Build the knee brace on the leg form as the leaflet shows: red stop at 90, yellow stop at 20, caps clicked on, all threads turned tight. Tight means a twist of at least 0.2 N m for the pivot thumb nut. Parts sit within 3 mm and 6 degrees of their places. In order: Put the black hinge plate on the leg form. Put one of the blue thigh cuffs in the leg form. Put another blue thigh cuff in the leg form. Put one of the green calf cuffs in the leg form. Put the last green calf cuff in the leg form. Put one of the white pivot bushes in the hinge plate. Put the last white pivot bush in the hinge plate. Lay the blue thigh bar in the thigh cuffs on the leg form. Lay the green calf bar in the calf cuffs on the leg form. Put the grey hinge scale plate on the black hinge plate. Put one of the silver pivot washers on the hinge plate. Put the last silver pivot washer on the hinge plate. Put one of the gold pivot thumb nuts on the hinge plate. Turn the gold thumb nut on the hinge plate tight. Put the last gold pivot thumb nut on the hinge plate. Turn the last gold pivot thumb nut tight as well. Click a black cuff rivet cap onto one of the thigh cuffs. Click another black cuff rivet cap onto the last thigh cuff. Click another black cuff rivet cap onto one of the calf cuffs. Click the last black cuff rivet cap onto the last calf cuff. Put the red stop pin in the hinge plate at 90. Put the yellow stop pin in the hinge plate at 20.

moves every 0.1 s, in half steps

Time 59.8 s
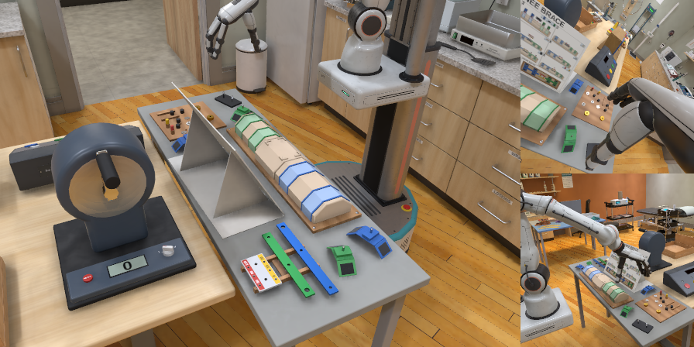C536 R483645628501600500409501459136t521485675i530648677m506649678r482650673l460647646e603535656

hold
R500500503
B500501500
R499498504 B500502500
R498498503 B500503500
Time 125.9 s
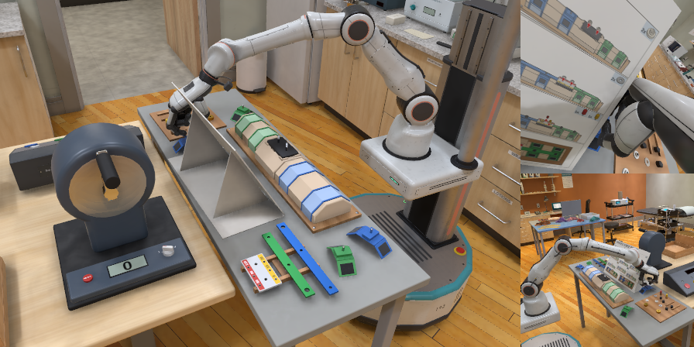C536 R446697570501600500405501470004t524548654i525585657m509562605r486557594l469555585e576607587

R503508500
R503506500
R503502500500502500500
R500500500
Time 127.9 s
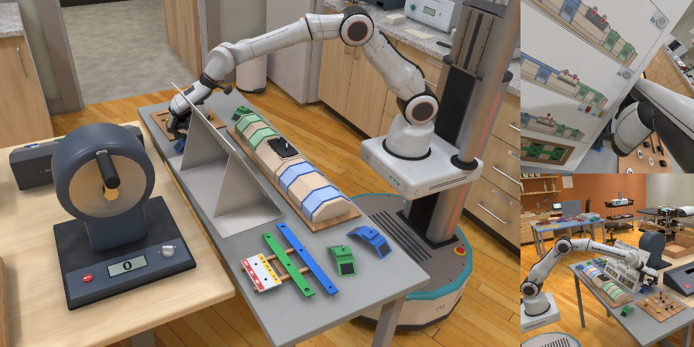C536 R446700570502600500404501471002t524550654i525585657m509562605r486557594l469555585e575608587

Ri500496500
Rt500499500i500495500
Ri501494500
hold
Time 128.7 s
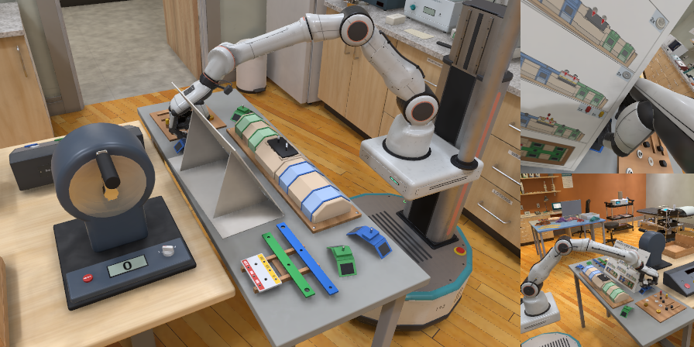C536 R446700570502600499404501471000t524551654i526576656m509562605r486557593l470555584e576608587

Rt501508497i501494497r500500496
Rm500500495r500500496l501501496
Rt501506498i501495498m500500496r500500496l501501496
Rt501506498m500500496r500501496
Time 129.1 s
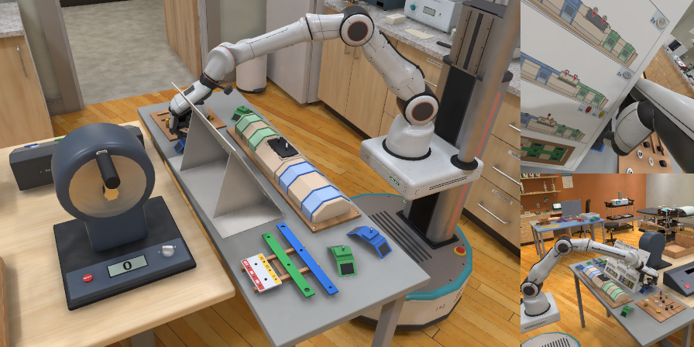C536 R446700570502600500404501471000t524553653i527575655m509562598r486557588l470557579e575608587

Ri501494498m500500496r500501496l500501497
Rt501507498m500500496r500501496l500501497
Rm500500496r500501496l500501497
R502496501i501494497m500500496r500501496l500501497
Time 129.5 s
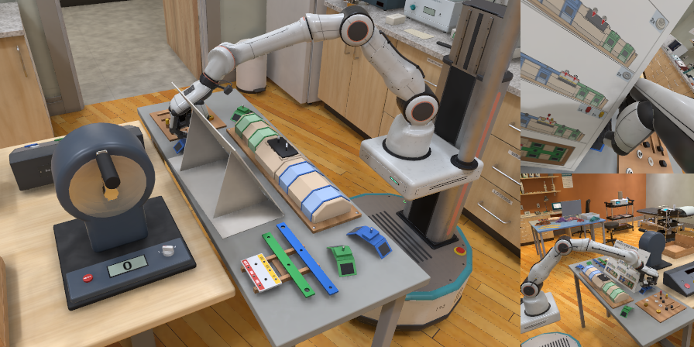C536 R446700570501600500404501471000t524553654i527575656m510562592r486558582l469558575e576608587

R502490501
R500484503m500501497r499502498l500501498
R496478509
R494476515
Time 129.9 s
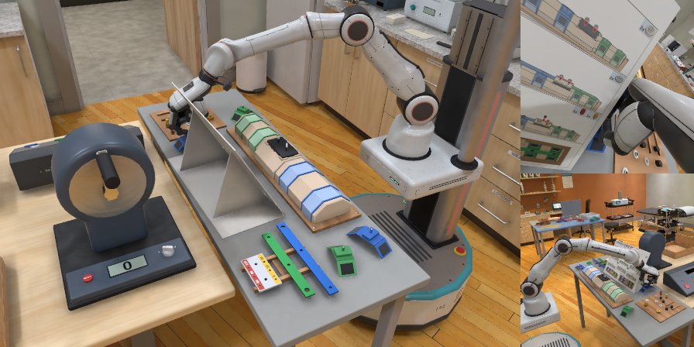C536 R446697571501600500404501471000t524553654i526575656m510563589r486560580l469560572e576607587

R495484514
hold
hold
hold
hold
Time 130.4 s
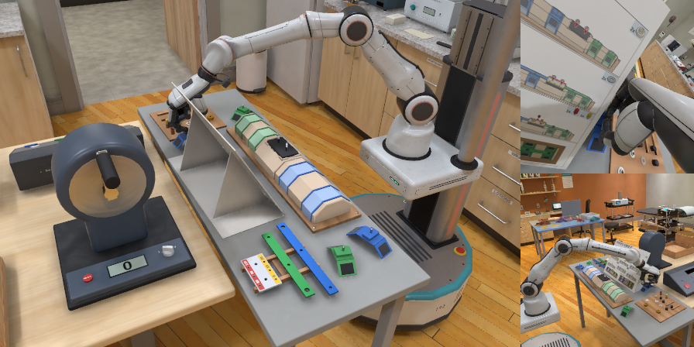C536 R445695573502600500404501471000t524553654i526575656m510563589r486560580l469560572e575608588

R503476500
R504452501
R508430503
R517426507
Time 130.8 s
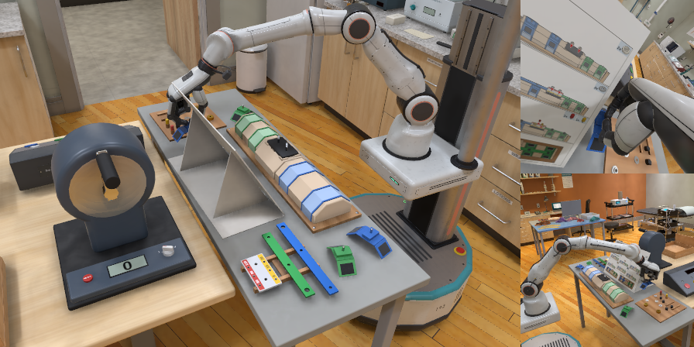C536 R446687573501600500404501471000t524553654i526575656m510563589r486560580l469560572e577606588

R537422517500502500500
R557422526499502502500
R576438532499502502500
R587456533
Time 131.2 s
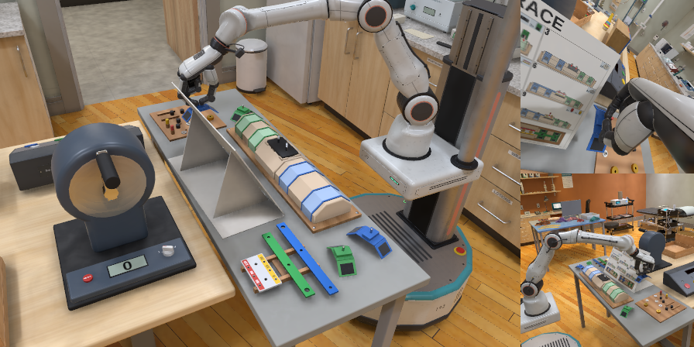C536 R456672578499600499404499472000t524553654i526575656m510563589r486560580l469560572e590596590

R596468520501502498500
R600476501500502500500
R600488473
R592498450501502498500
